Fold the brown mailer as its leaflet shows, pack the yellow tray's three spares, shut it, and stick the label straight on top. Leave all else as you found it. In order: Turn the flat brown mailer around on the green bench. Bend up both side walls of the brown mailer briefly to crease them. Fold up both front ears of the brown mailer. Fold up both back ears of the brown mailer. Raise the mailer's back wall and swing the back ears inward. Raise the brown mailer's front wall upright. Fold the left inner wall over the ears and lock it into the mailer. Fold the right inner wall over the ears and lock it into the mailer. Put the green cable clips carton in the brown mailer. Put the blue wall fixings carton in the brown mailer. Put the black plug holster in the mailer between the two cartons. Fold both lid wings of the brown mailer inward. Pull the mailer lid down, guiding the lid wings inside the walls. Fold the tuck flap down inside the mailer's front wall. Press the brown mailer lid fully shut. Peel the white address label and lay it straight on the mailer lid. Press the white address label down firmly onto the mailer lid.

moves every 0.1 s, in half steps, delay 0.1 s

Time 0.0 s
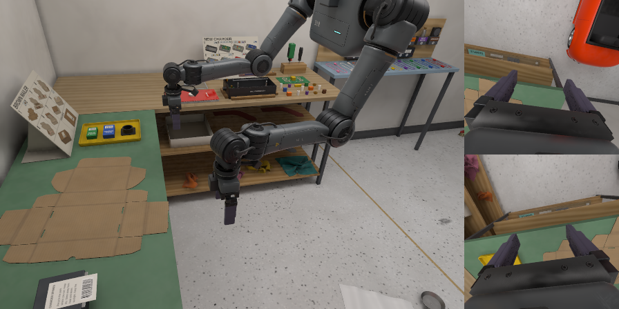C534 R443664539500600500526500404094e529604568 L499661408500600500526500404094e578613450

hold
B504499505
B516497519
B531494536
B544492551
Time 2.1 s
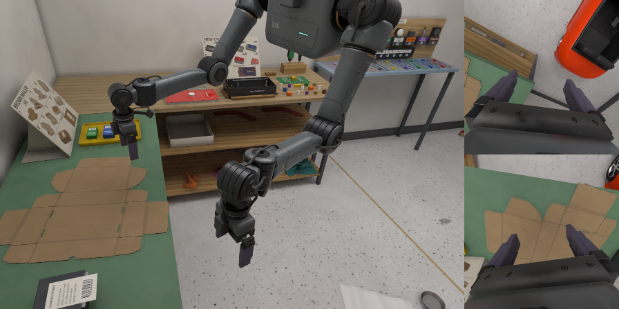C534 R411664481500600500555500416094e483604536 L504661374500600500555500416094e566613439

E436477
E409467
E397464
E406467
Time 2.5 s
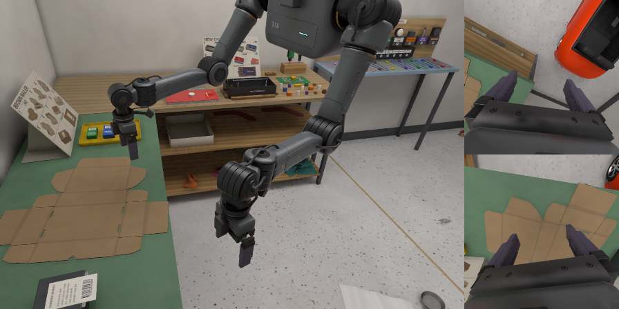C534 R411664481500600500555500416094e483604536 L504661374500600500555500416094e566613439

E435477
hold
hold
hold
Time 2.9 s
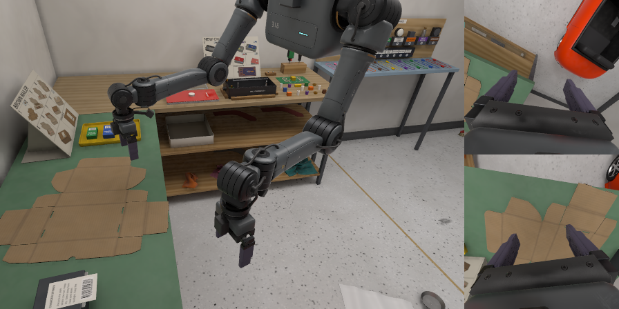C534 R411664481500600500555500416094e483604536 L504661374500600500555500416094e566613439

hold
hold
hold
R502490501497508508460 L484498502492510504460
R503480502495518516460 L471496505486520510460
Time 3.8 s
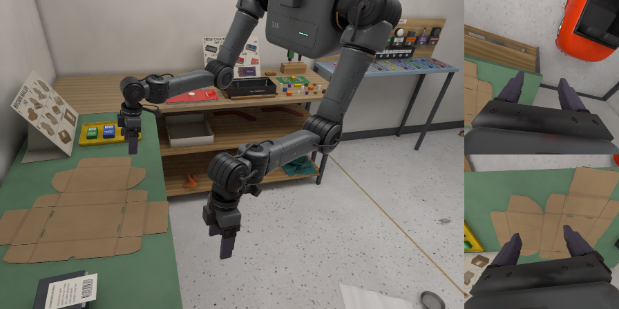C534 R412657482480598495536502407070e489611545 L493659376494599491532493406054e565613440

R507470507492524523460 L453494513488532504460
R506470506492524523460 L452494511488532504460
R507472504491522521460 L452492511488532507500
R505476503493518517460 L450492510488534507500
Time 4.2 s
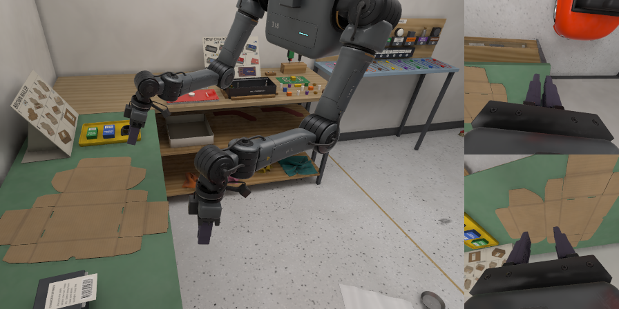C534 R414651484463593494519501402033e489613555 L483658379487598484509485401000e563612440

R503486502496510509467 L452494511488534507500
R500496500498504503500 L452494511488532507500
L452492511487532506500
L452492511488532504500
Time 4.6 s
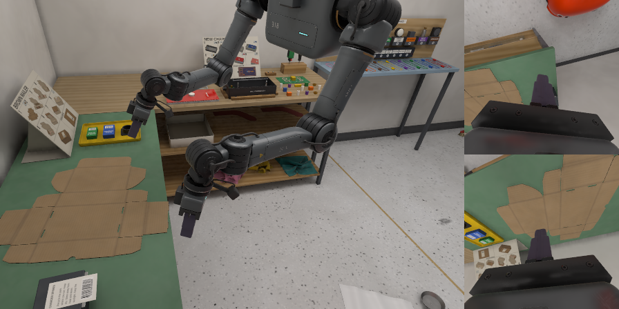C534 R414649484458591494514499401000e488613558 L472656381479595479484476404000e561611439

L452492511489532505500
L452492511488532507500
L452494514488532507500
L452494514488532507500
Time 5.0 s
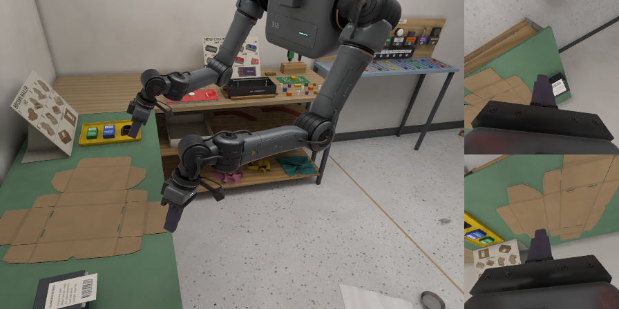C534 R414649484458591494514500401000e488613558 L461655384469592477463466413000e558610437

L451492513488532507500
L453492513489532505500
L453492513487532506500
L452494514487532506500
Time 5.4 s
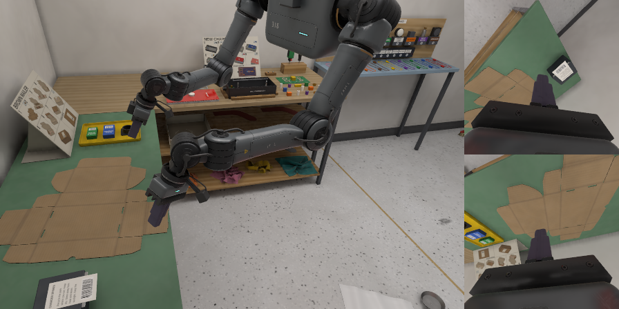C534 R414649484458591494514500401000e488613558 L450653387460589478445457429000e555607435

L452492514489532505500
L452490514488532507500
L452492514488534507500
L452494514489534505500
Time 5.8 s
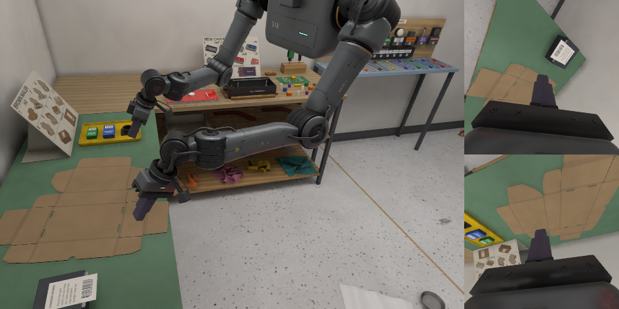C534 R414649484458591494514500401000e488613558 L440652390451585481431449449000e551604432

L451492516488532507500
L451492516488532507500
L454492515487532506500
L454490515487532506500
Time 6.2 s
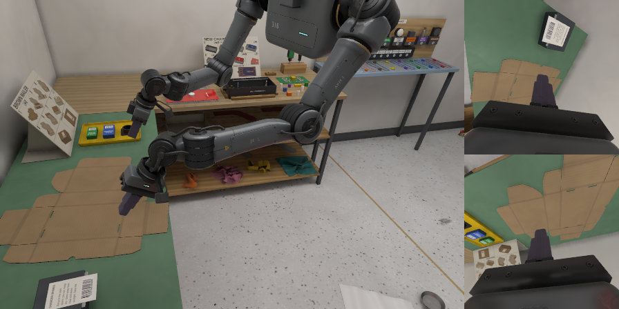C534 R414649484458591494514500401000e488613558 L429650393443581486424442472000e545598428

L460494514489528505500
L467496510493522503500
L482498505496512502500
L494498501499504502500
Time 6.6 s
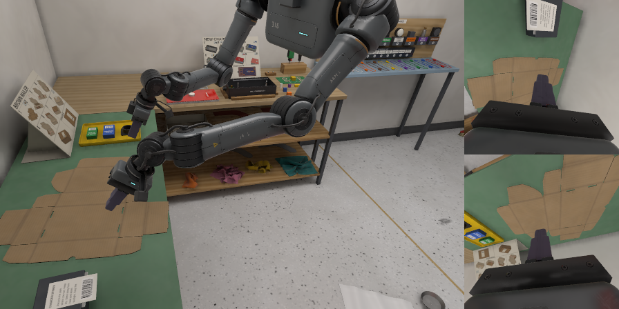C534 R414649484458591494514500401000e488613558 L422649396439579491422439488000e540593427

L502500501
hold
hold
hold
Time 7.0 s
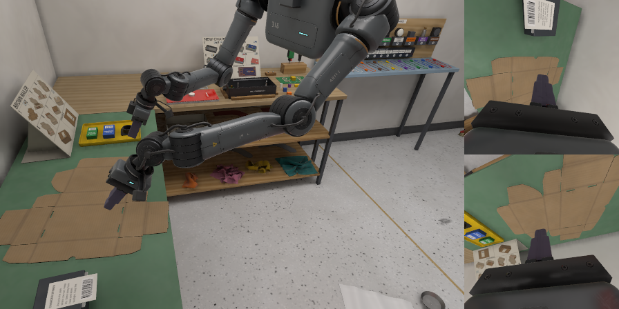C534 R414649484458591494514500401000e488613558 L422649396439579492422438489000e539593427

L500502500
R500506500e497504501 L500506500e499510504
R500516500e497516501 L500516500e499520504
R500528500e497528501 L502530501e501530503
R500538500e498536499 L500538500e499536502
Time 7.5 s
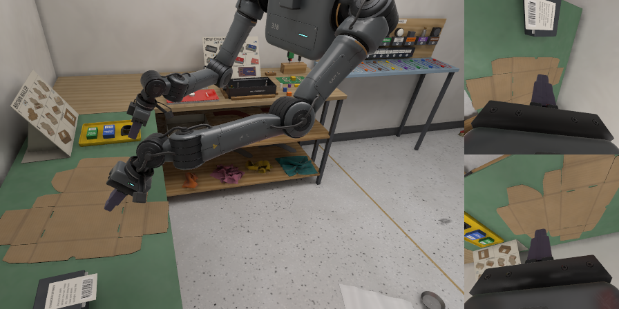C534 R414652484458591494514500401000e488616558 L422652396439579491422438489000e539597427

R500548500e501540498 L499546502e499540502
R500550500e503542499 L499550502e500540500
R502546501e501542498 L500546500e500540500
R499542502e500540500 L501542498e500540500
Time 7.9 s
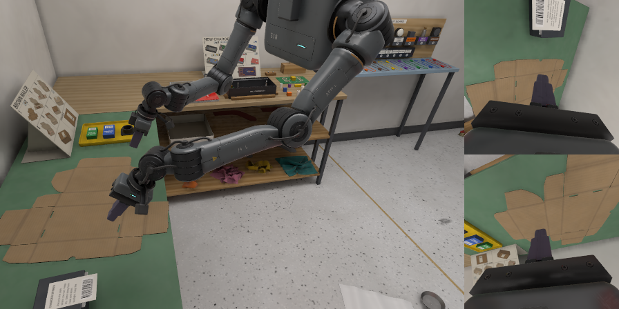C534 R414662484458591494514500401000e488626558 L422662396439579492422438489000e539605427

R500538500e497538501 L500536500e500540500
R500538500e497538501 L500538500e500540500
R500540500e498540499 L500540500e500540500
R500538500e498540499 L500538500e500540500
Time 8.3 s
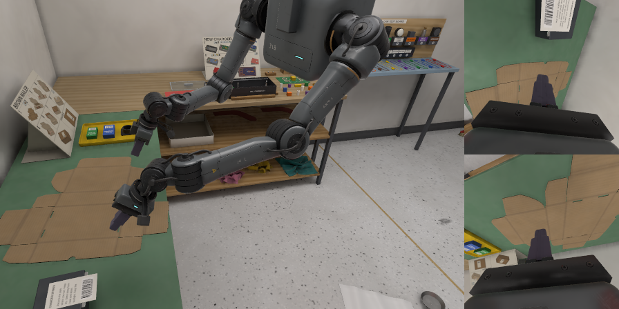C534 R414671484458591494514500401000e488634558 L422671396439579491422438489000e539614427

R500538500e497540501 L500538500e500540500
R500540500e497540501 L500540500e500540500
R500540500e498540499 L500540500e500540500
R500540500e498540499 L500540500e500540500
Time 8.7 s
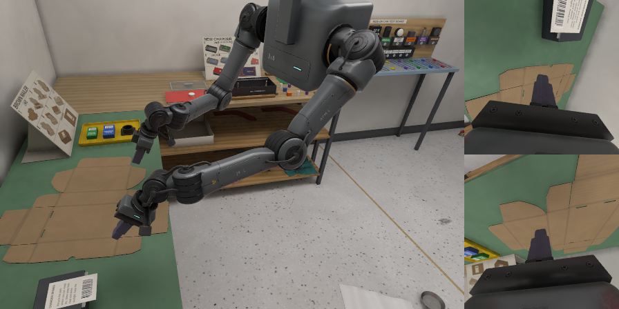C534 R414679484458591494514500401000e488641558 L422679396439579492422438489000e539621427

R500540500e498540499 L500540500e500540500
R500540500e498540499 L500540500e500540500
R500540500e497540501 L500538500e500540500
R500536500e496538502 L500536500e500540500
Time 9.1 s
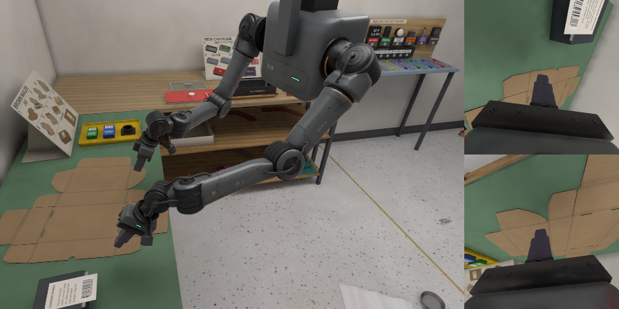C534 R414689484458591494514500401000e488652558 L422689396439579491422438489000e539632427

R499528502e493536503 L500528500e500540500
R500516500e493526500 L500518500e500528500
hold
hold
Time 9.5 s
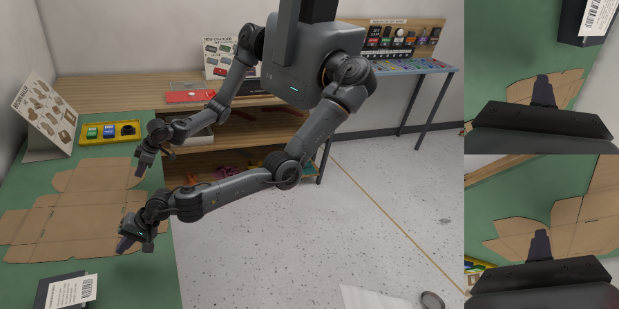C534 R414694484458591494514500401000e487658558 L422694396439579491422438489000e539638427

hold
hold
hold
R500518500 L500516500
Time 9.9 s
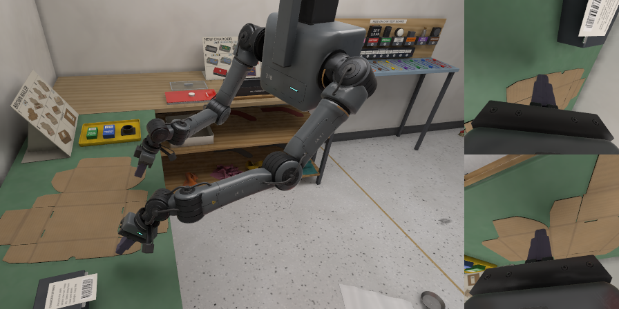C534 R414694484458591494514500401000e488658558 L422694396439579491422438489000e539638427

R501534498 L500534500
R504548498 L501546498
R504552498502502501500 L501548498
R503540499 L502538501
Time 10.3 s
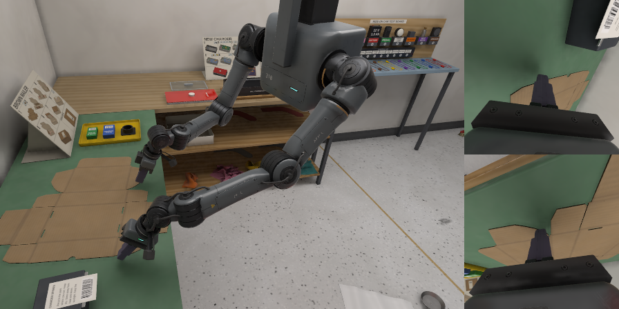C534 R415703483458591495513500401000e491659556 L422703396439579492422438489000e537637428

R502522501500500500500 L503526502
R502510501 L502512501
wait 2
R502508501 L501508498
R502512501 L501512498
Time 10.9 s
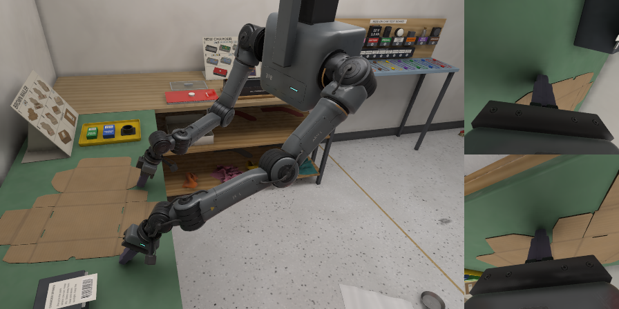C534 R415706483458590494513500401000e492659556 L422706396439579492422438489000e537636428

R502514501
hold
hold
R494508494 L499508504
R487504484 L496504509
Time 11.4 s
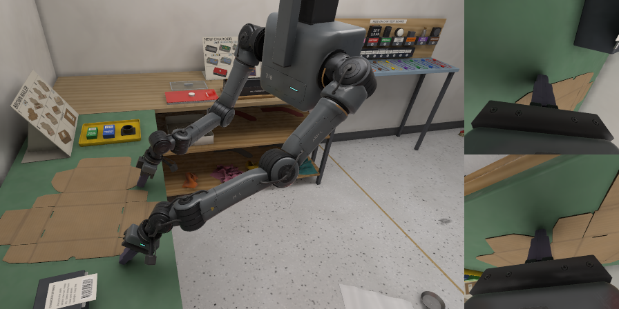C534 R414706483458591495513500401000e492659556 L422706396439579491422438489000e537637428

R483502479 L495502516
R485502478 L494502520
R495502489 L497502515
R498500492 L498504511
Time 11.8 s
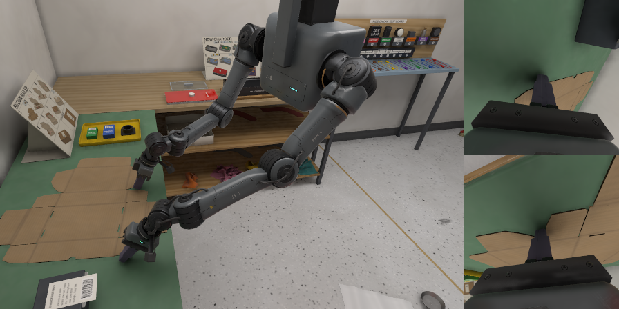C534 R412706480458591495513501401000e490658552 L422706399439579491422438489000e537638430

hold
hold
hold
hold
Le497492491
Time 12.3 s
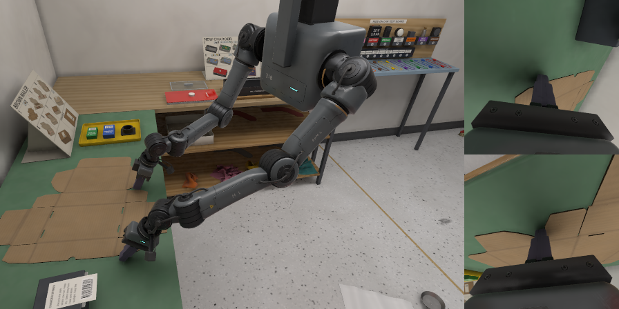C534 R412706480458591495513501401000e490658552 L422706399439579491422438489000e537638430

L499502504500502500500e497484479
Le495480475
Le495480475
Le494480477
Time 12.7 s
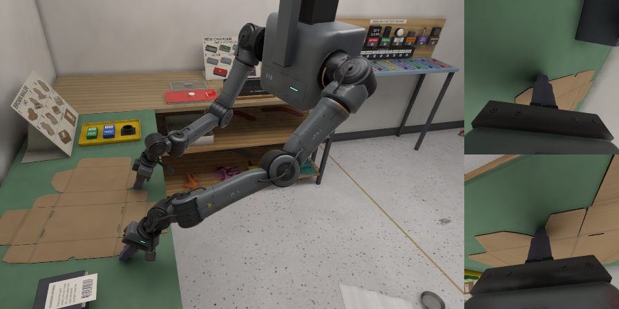C534 R412706480458591495513501401000e490658552 L422706399439579491422438490000e537634425

Le492476480
Le490476482
Le489476483
Le491478485
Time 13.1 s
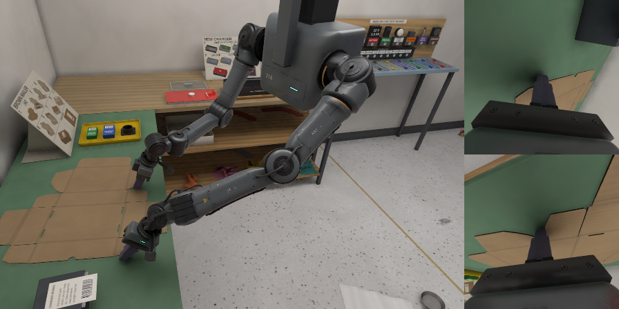C534 R412706479458591495513501401000e490658552 L422706399439579491422438490000e535629420

Le488476485
Le489476488
Le487476491
Le487478494
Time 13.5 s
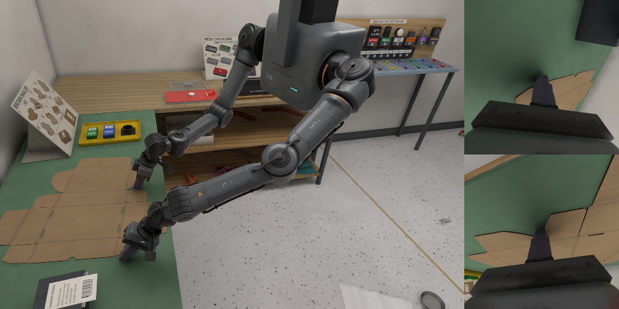C534 R412706479458591495513501401000e490658552 L422706399439579491422438490000e534623417

Le487478494
L498504506e486478496
Le486478496
Le487478498
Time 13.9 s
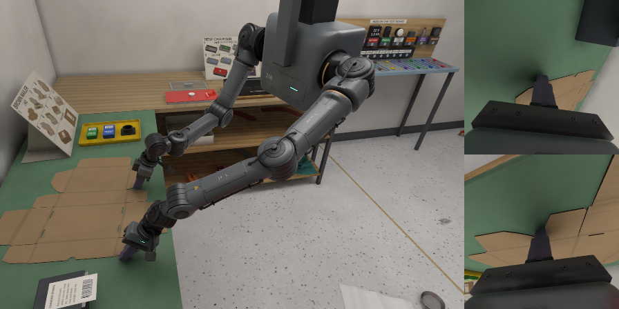C534 R412706479458591495513500401000e490658552 L422706399439579491422438490000e532618415

Le486478500
Le484478502
Le484480502
Le485480505
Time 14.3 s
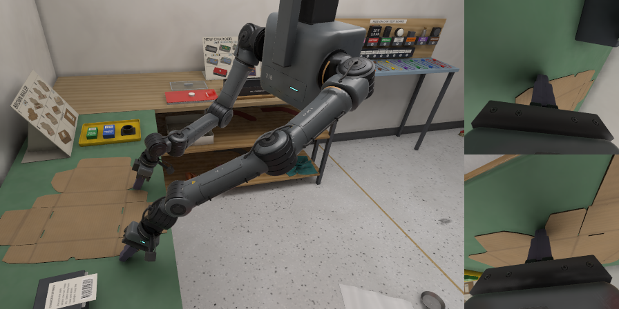C534 R412706479458591495513500401000e490658552 L422706398439579491422438490000e529613414

Le484480506
hold
R501500496 L499504509
R502500504500496500500 L510504518502496497500
